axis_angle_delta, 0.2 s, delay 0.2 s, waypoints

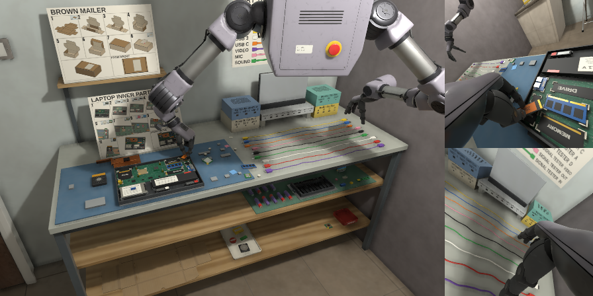R 320 -370 173, 0 0 -100, 97 25 0, 96, tips 15 -12 123, 26 105 124, 5 106 125, -16 106 122, -40 102 103. L 197 438 57, -1 2 -100, 30 95 1, 0, tips 15 -40 124, 21 -58 126, 5 -44 63, -12 -42 56, -28 -40 51. Base. Camera -1025 301 814, 86 -2 -52, -2 -100 0

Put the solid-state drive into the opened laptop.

right position: 0.0 0.0 0.1; rotation: 0.74 -0.67 0.00 0.1; thumb: 0.0 0.0 0.0; index: 0.0 0.0 0.0; middle: 0.0 0.0 0.0; ring: 0.0 0.0 0.0
left position: -4.0 2.1 0.0; rotation: 0.00 0.06 -1.00 17.0; thumb: 0.2 -1.2 -0.5; index: -0.1 1.3 -0.5; middle: 0.0 0.0 0.0; ring: 0.0 0.0 0.0; little: 0.0 0.0 0.0
base: 0.0 0.0 0.0
